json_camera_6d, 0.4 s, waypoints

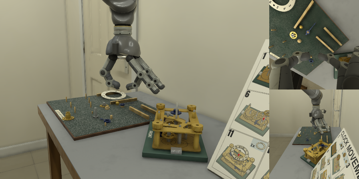R -39 -4 769, -1 98 22, 94 8 -34, 23, tips 0 -24 158, 30 125 157, 0 22 160, -30 123 159. Base. Camera 267, 1 -97 -22
{"arm": {"position": [-0.039, -0.004, 0.769], "rotation": [0.354, -0.201, 0.913, 0.935, 0.084, -0.344], "gripper": 0.023, "thumb": [0.000, -0.024, 0.158], "index": [0.030, 0.125, 0.157], "middle": [0.000, 0.022, 0.160], "ring": [-0.030, 0.123, 0.159]}, "base": [0.000, 0.000, 0.000]}

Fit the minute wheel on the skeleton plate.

{"arm": {"position": [-0.111, -0.003, 0.843], "rotation": [0.446, -0.199, 0.873, 0.895, 0.106, -0.433], "gripper": 0.023, "thumb": [0.000, -0.024, 0.158], "index": [0.030, 0.124, 0.157], "middle": [0.000, 0.022, 0.160], "ring": [-0.030, 0.125, 0.157]}, "base": [0.000, 0.000, 0.000]}
